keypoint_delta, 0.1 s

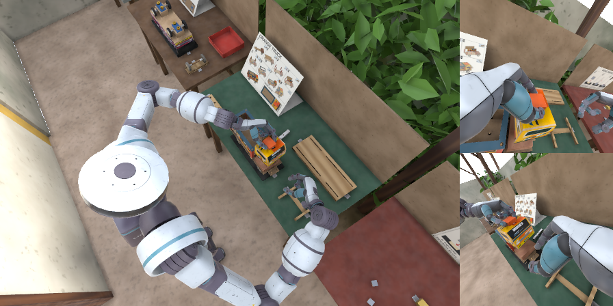R 163 1333 434, -68 64 35, 45 0 89, 20, tips 21 29 153, 23 86 155, 9 54 93. L 77 1292 635, 49 61 -62, -78 0 -63, 22, tips 23 -30 153, 22 -88 155, 9 -56 78. Base. Camera 1574, -8 91 41, 100 9 0

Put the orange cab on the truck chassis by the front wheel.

R501501500499499500499499500t501500501i500500500m500500500 L500541503496498499476498476t502476494i503523494m500501501 B500500500
